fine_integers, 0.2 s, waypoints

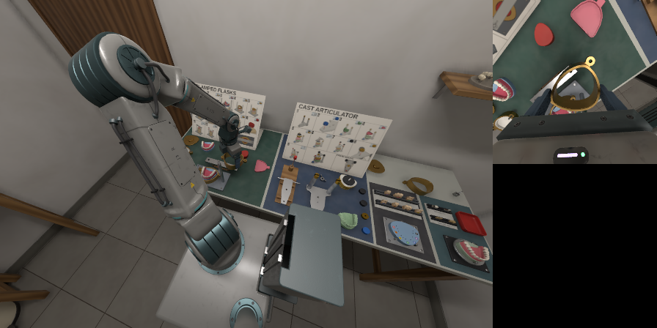R 146 -361 126, 0 1 -100, -77 63 1, 90. Base. Head -74 54. Camera -56 79 733, 17 -57 -80, -96 -28 0
14635,-36115,12605,-13460,28376,115,9038,0,0,0,-12835,9339

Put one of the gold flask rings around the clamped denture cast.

19739,-36807,13595,-12460,28826,116,8032,51,0,5,-12832,9339
